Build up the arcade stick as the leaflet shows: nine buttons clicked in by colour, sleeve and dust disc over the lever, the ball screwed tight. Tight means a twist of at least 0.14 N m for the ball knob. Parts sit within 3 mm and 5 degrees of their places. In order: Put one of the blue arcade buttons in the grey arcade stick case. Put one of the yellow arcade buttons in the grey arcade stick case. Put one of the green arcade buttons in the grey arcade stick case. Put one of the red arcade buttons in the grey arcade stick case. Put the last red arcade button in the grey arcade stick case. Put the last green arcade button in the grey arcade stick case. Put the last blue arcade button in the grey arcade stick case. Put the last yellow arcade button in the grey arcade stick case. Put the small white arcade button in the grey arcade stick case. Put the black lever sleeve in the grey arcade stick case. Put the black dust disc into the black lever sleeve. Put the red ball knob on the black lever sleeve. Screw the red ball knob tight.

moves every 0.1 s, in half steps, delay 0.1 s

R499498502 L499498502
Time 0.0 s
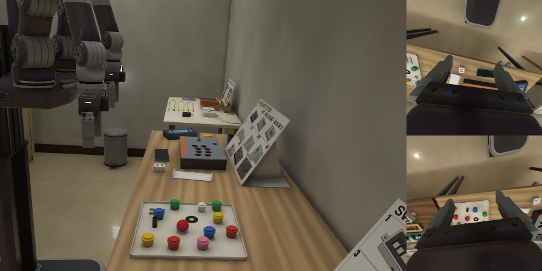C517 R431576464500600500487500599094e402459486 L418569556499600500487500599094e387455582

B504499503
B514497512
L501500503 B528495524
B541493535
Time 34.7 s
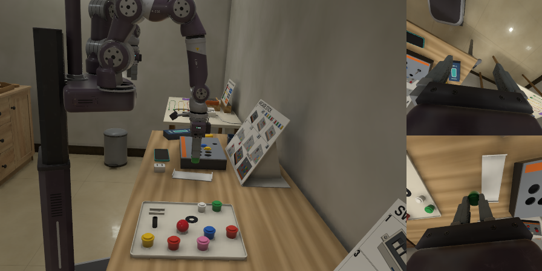C517 R502605532500600498490502600023e482481528 L412558671500600500458500591094e398445632

R526500612
R527500615
R526502612
R526506612
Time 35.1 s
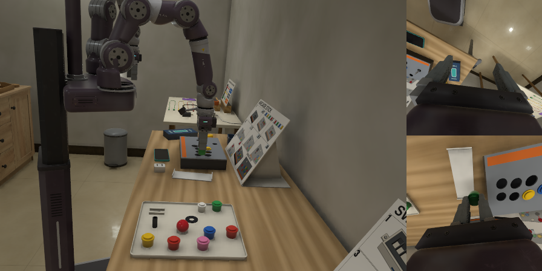C517 R508605556500600499490501600023e483484544 L412558671500600500458500591094e398445632

R524506607
R522506597
R517508576
R511512553
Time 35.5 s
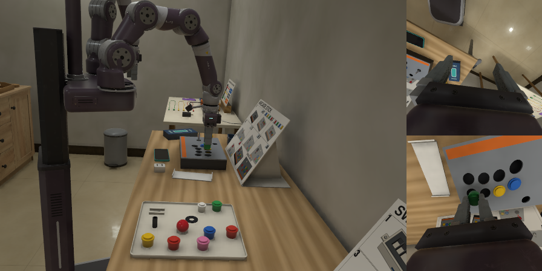C517 R513607577500600499490501600023e483489557 L412558672500600500458500591094e398445632

R505516530
R501518512
R501512503
hold
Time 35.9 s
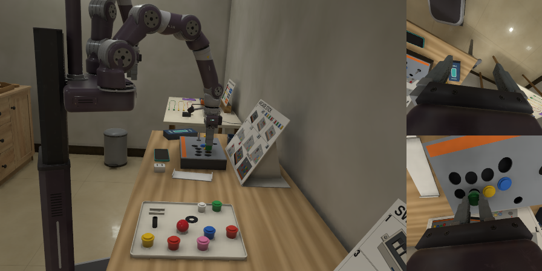C517 R514610583500600499490501600023e484494562 L412558671500600500458500591094e398445631

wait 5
R497498496
hold
hold
hold
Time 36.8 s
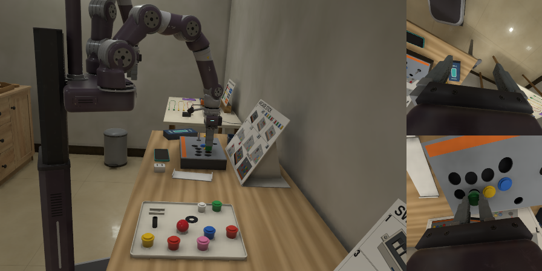C517 R514611583500600500490500600023e484494562 L412558671500600500458500591094e398445632

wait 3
R499506497
R501510498
R501512498501500498500
R499514497
R498520499
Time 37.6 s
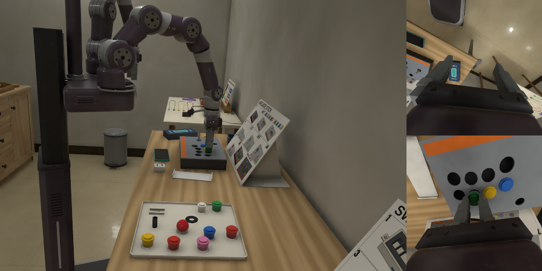C517 R514613583500600500490500600023e485496562 L412558671500600500458500591094e398445632

R498526499
R499530497
R499528497
R499520497
